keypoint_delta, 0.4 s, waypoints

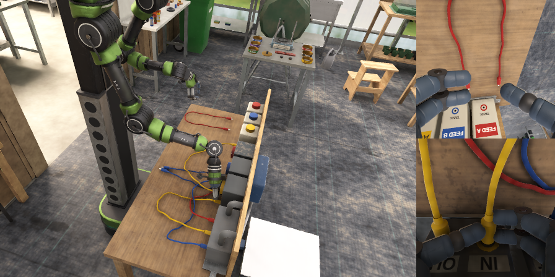R 128 1032 764, 22 97 -4, 16 0 99, 6, tips 0 -9 125, 12 14 131, -12 14 131. L 6 903 1376, 37 93 2, 34 -16 93, 30, tips 0 24 129, 12 -23 130, -12 -23 131. Base. Camera 1895, 5 67 74, 100 -8 0

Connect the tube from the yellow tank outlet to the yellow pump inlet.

R515496496503499506501499495t500517488i500482489m500482489 L501500500501500504498501495t500499499i500500500m500499500 B500500500
